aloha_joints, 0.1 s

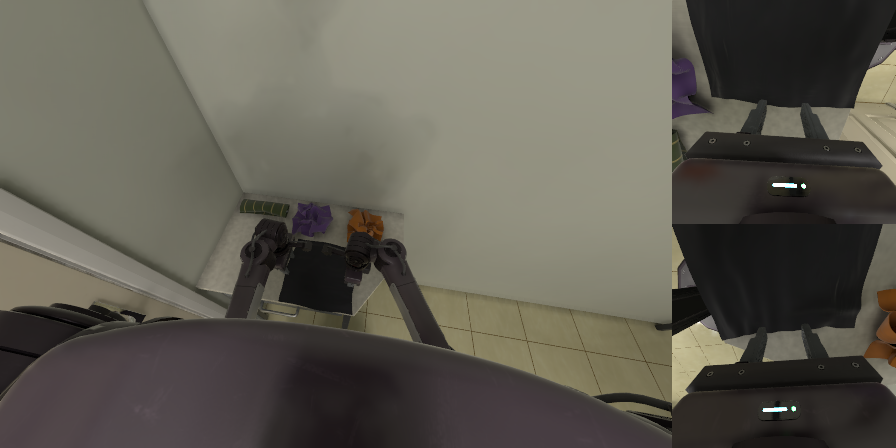R joints 4 -3 -24 85 -56 -88 -7, 387 -2 841, 0 4 -100, 100 -4 0, 50. L joints -11 -3 4 101 -12 -90 -85, 396 219 842, 0 -3 -100, -100 4 0, 49. Torso joints 865. Base. Head 9 57. Camera 123 11 1562, 53 8 -84, 15 -99 0
[-0.185, -0.047, 0.073, 1.769, -0.204, -1.579, -1.487, 0.44, 0.077, -0.046, -0.425, 1.488, -0.973, -1.542, -0.130, 0.45, 0.865, 0.000, 0.000, 0.000, 0.152, 0.998]

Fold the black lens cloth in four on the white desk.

[-0.185, -0.039, 0.067, 1.734, -0.202, -1.546, -1.482, 0.44, 0.113, -0.011, -0.473, 1.440, -0.991, -1.482, -0.068, 0.45, 0.865, 0.000, 0.000, 0.000, 0.153, 0.998]
